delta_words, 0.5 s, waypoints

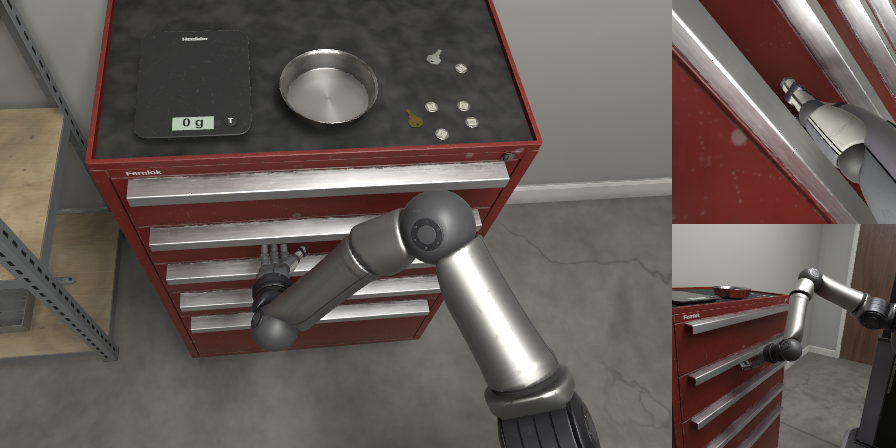R -43 834 463, -10 -25 96, -2 97 25, 0, tips 54 81 67, 19 68 89, 4 71 93, -11 66 89. Camera 1630, 6 87 49, 100 -7 0

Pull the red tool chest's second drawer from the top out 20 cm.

R right 8 near 72 tipaway 0t500500500i500499499m500500500r500499500
